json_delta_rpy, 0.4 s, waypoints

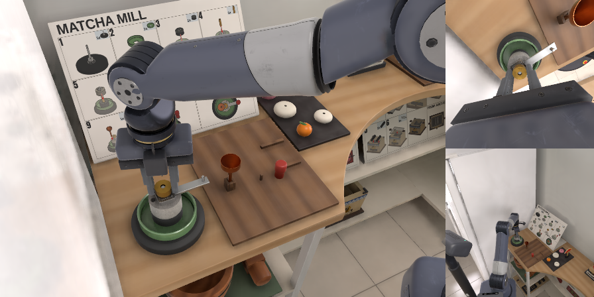R 601 -127 113, -1 0 -100, -97 -26 1, 29. Camera 453 244 596, 9 -70 -71, -99 -14 1

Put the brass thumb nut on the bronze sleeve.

{"arm": {"position": {"x": 0.6, "y": 0.2, "z": -1.7}, "rotation": {"roll": -0.2, "pitch": -0.3, "yaw": -51.0}, "grip": 0.15}}
